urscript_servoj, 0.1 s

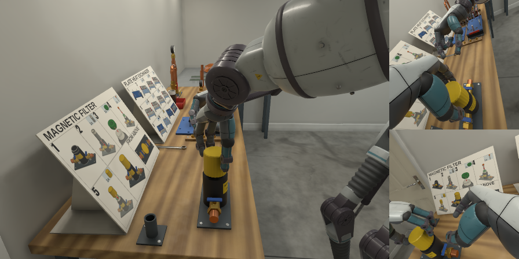R joints 47 51 -36 128 24 -50 103, 677 -108 176, 31 76 -57, 93 -37 0, 24, tips 21 27 153, 22 89 155, 9 54 92. L joints 127 37 -118 98 122 -38 -42, 703 37 152, -1 1 -100, -12 99 2, 69, tips 21 -13 153, 30 -102 154, 6 -103 154. Torso joints 465. Base. Camera 900 555 457, -25 -89 -39, -96 28 -3
servoj([0.8251, 0.8955, -0.6345, 2.2271, 0.4273, -0.8674, 1.7966]) # right
rq_move(203) # right
set_thumb([0.021, 0.027, 0.153]) # right
set_index([0.022, 0.089, 0.155]) # right
set_middle([0.009, 0.054, 0.092]) # right
servoj([2.2086, 0.6517, -2.0621, 1.7121, 2.1365, -0.6626, -0.7307]) # left
rq_move(107) # left
set_thumb([0.021, -0.013, 0.153]) # left
set_index([0.030, -0.102, 0.154]) # left
set_middle([0.006, -0.103, 0.154]) # left
set_torso([0.465])
set_base([0.000, 0.000, 0.0000])

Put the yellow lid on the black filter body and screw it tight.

servoj([0.8207, 0.8956, -0.6357, 2.2250, 0.4250, -0.8649, 1.7969]) # right
set_thumb([0.022, 0.026, 0.153]) # right
set_middle([0.008, 0.054, 0.093]) # right
servoj([2.3445, 0.6120, -2.2527, 1.8031, 1.9784, -0.4344, -0.3217]) # left
rq_move(106) # left
set_index([0.030, -0.103, 0.154]) # left
set_torso([0.467])
